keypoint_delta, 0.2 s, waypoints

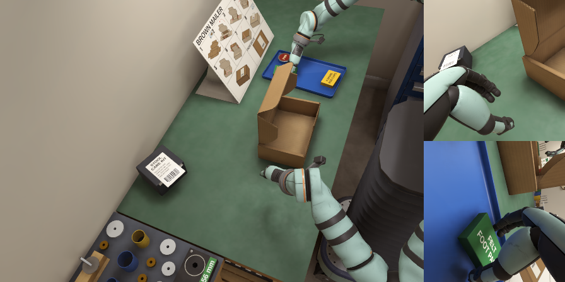R 169 976 1027, -43 89 14, -30 0 -95, 65, tips 12 1 104, 18 78 105, 4 78 105. L 77 874 483, 18 94 30, 87 0 -50, 36, tips 12 -15 105, 18 -63 105, 3 -63 105. Base. Camera 996, -11 81 58, 99 13 0

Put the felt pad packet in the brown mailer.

R500500500498501491503500508t500506500i500496500m500495500 L500500500504500498496500502t500500500i500500500m500499500 B500500500
